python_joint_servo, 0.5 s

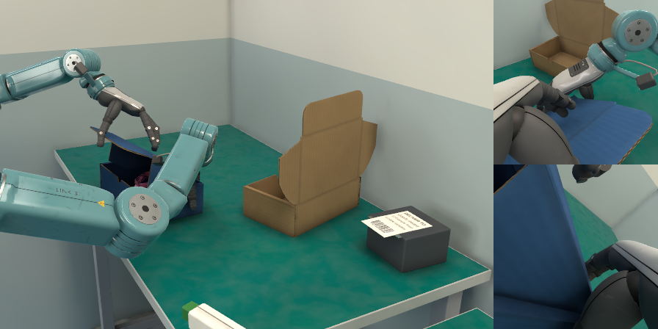R joints 74 21 -46 69 67 -62 -21, 685 -92 850, 11 14 -98, 63 76 18, 96, tips 15 -12 123, 19 98 126, 4 106 126. L joints 94 25 -66 84 91 -67 38, 573 -8 972, -37 -44 -82, -86 50 11, 96, tips 19 13 122, 21 -106 124, 4 -106 125. Torso joints 189. Base. Camera -91 -1049 1374, 66 66 -35, 71 -71 0
right.servo_j([1.296, 0.367, -0.796, 1.208, 1.171, -1.086, -0.363])
right.gripper.move(0.096)
right.move_thumb(0.015, -0.012, 0.123)
right.move_index(0.019, 0.098, 0.126)
right.move_middle(0.004, 0.106, 0.126)
left.servo_j([1.646, 0.437, -1.149, 1.472, 1.581, -1.162, 0.671])
left.gripper.move(0.096)
left.move_thumb(0.019, 0.013, 0.122)
left.move_index(0.021, -0.106, 0.124)
left.move_middle(0.004, -0.106, 0.125)
torso.move(0.189)
base.move(0.000, 0.000, 0.000)

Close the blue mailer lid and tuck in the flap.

right.servo_j([1.294, 0.366, -0.795, 1.212, 1.178, -1.087, -0.373])
right.move_index(0.023, 0.092, 0.128)
right.move_middle(0.004, 0.106, 0.125)
left.servo_j([1.473, 0.518, -1.082, 1.558, 1.603, -0.895, 0.528])
left.gripper.move(0.089)
left.move_thumb(0.009, 0.006, 0.123)
left.move_index(0.021, -0.105, 0.125)
